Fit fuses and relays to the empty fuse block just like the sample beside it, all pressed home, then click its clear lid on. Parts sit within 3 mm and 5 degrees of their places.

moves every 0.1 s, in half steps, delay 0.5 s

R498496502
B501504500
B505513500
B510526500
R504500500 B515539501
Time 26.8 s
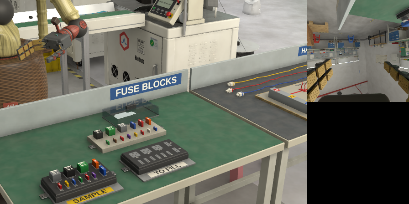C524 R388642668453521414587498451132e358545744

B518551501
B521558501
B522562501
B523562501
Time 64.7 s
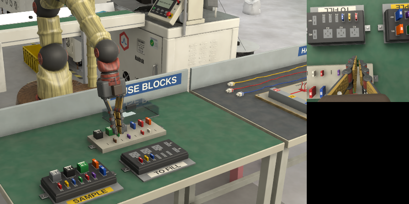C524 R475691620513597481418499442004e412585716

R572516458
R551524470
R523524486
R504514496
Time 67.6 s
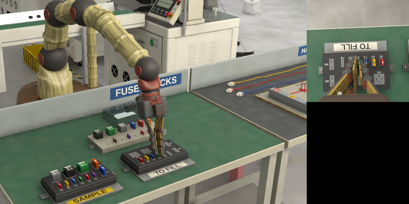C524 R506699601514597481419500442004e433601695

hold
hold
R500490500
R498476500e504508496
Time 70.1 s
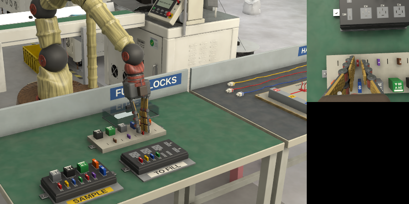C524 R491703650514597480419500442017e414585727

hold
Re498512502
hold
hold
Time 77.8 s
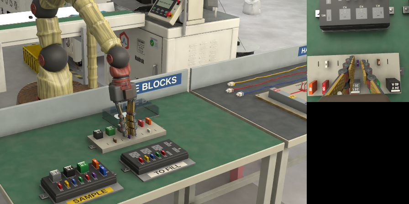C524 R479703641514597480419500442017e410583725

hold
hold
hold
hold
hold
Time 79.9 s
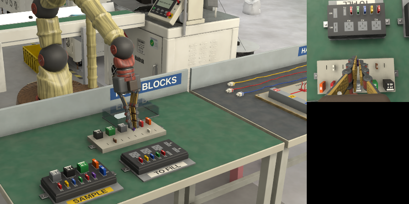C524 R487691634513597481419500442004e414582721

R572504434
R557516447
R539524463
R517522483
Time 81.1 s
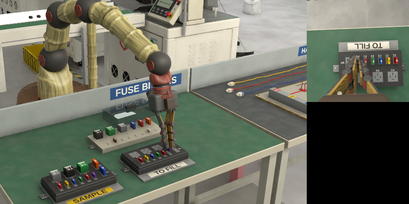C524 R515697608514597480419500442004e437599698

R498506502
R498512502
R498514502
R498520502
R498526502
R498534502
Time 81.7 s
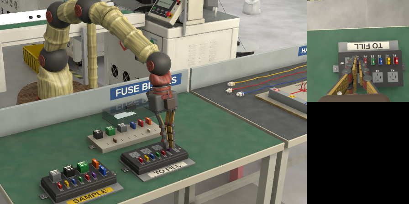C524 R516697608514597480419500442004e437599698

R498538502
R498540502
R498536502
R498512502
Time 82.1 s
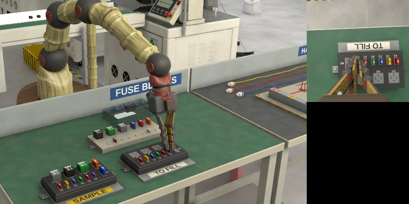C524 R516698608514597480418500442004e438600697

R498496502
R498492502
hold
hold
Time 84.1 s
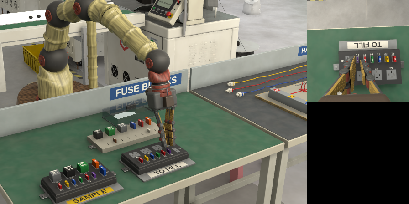C524 R513694612514597480419500442013e432594703

R425500578498500498500
R423500578496500498500
R425502578
R425506578498500500500
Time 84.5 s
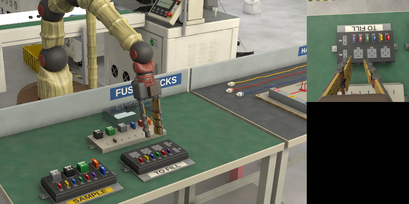C524 R498692627517596476419500442036e419584717

R434516569498502500500
R449526552498502498500
R469534529
R487538511
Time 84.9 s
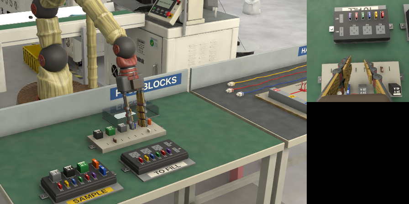C524 R484692642519595473419500442036e405578732

R496532502
R498516502
R498500502
hold
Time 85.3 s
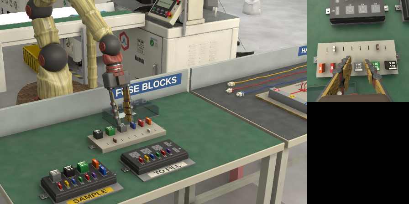C524 R472696655520594471418500443036e397577741

hold
hold
R500494502500498500464
hold
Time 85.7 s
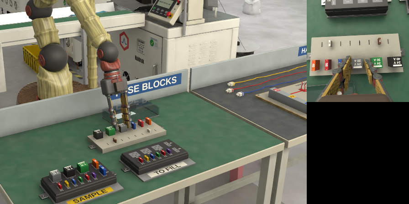C524 R472702656520594472418500443036e398578740

hold
hold
hold
hold
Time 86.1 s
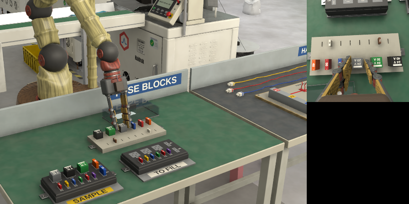C524 R472702656520594472418500443036e398578740

hold
hold
hold
hold
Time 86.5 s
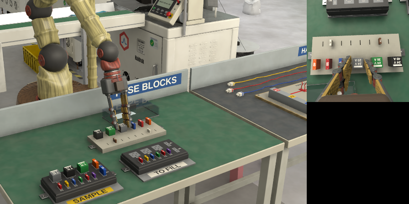C524 R472701656520594472419500442032e398578740

hold
hold
hold
hold
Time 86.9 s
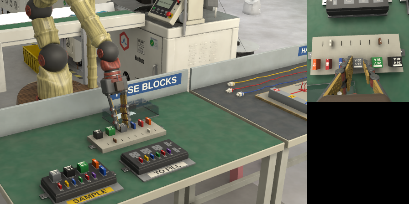C524 R472701656520594472419500442027e398578740

R498480500
R498462498
R501444488
R505440470
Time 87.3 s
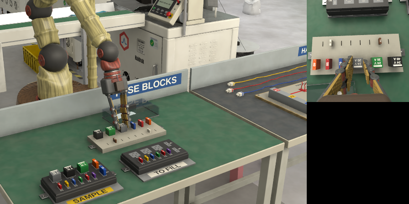C524 R472701656520594472419500442026e398578740

R515450439
R524464410
R529480394
R529486392
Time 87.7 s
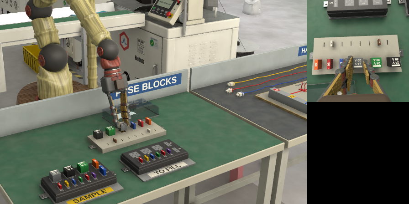C524 R472697655520594472419500442026e397577741

R529490394
R529492394
R527498394
R527504398
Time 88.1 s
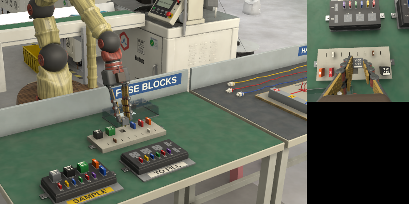C524 R476689642519594473419500442026e404577732

R521516417
R515522441
R506522472
R501514490
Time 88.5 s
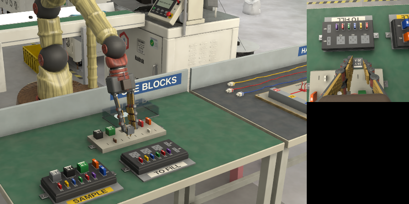C524 R482688620519594473419500442026e413581716

R498506502
R498502502
hold
hold
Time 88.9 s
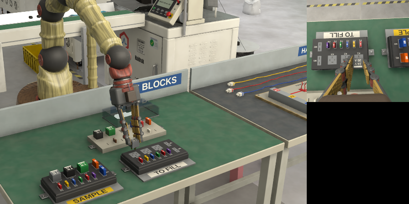C524 R486693604519594473419500442026e418587705

R498496502
hold
hold
R498500502
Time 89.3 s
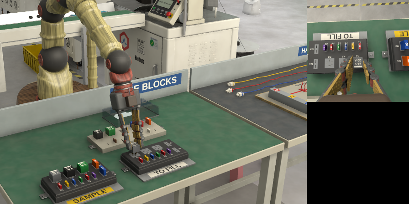C524 R486694604520594472419500442026e419588705

R498506502
R498514502
R498518500
R498526502
R498534502
R498542502
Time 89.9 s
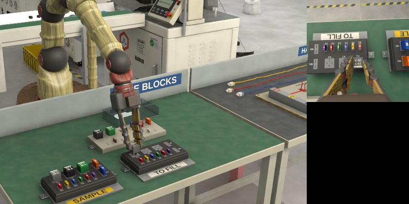C524 R486695604520594472419500442026e419588705

R498548500
R498550500
R498546500
R498526502
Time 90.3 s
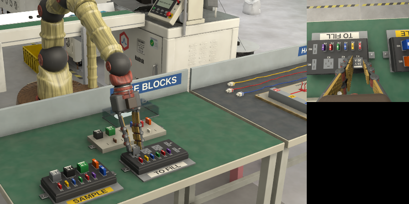C524 R486697604520594471419500442026e419589704

R498500502
R498496502
hold
hold
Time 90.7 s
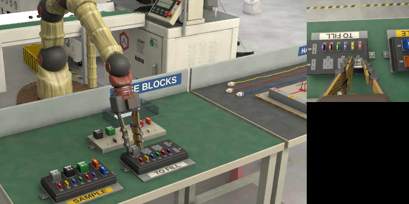C524 R486697604521593471419500442026e420590703

R498496502500500500510
hold
hold
hold
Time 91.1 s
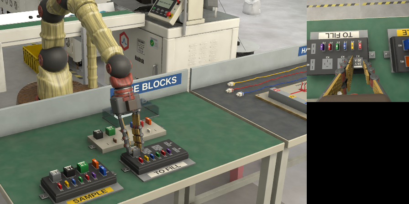C524 R486698604520594472419500442026e419589704

hold
hold
R496492502
R496470502
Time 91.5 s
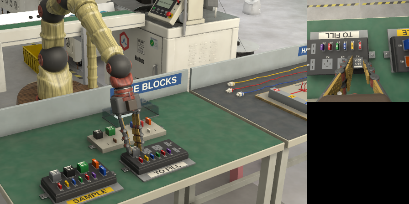C524 R486698604520594472419500442032e419589704

R494448503
R480444518
R463458537
R443478559
R430488570
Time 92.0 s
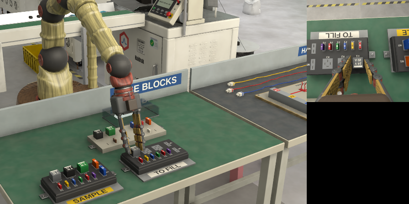C524 R486697604519594472419500442037e419588704

R423496578
R421498578
R423502578
R423506576
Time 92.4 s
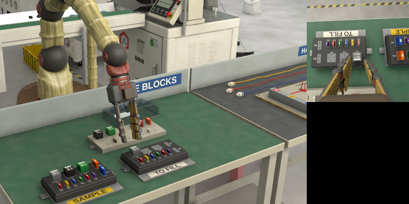C524 R480688610520594472419500442037e413582712

R425516576
R430524570
R447538552
R469546529
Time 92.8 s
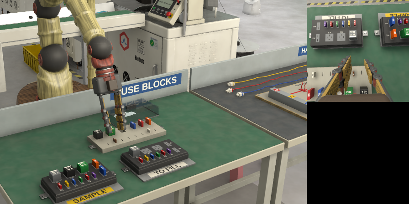C524 R465688626520594472419500442037e402576727

R487550511
R496544504
R496524502
hold
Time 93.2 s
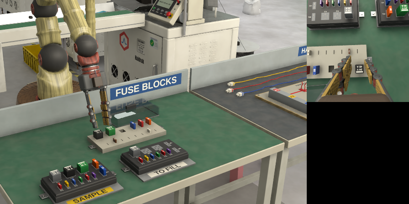C524 R452693639520594471419500442037e394575739

R498496502
hold
hold
hold
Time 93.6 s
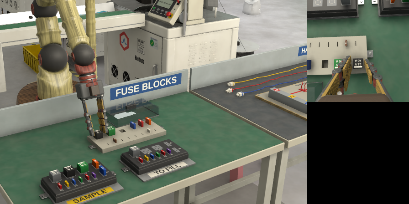C524 R450702641519594472419500442037e396576737

R496496500500500500463
hold
hold
R498498502
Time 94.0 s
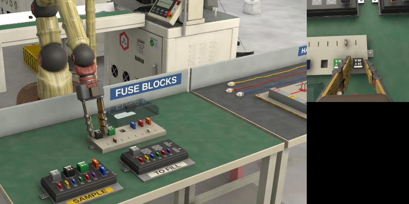C524 R450702641519594472419500442037e396576737

hold
hold
hold
hold
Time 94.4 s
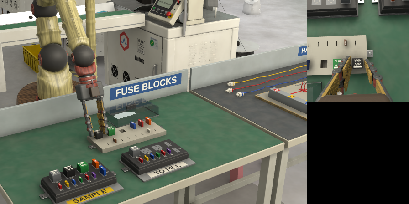C524 R450702641519594472419500442036e396576736

hold
hold
hold
hold
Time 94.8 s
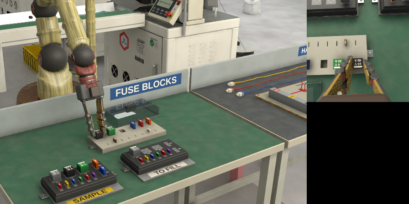C524 R450702641519594472419500442027e396576737

R498480502
R500462500
R506438495
R519430488
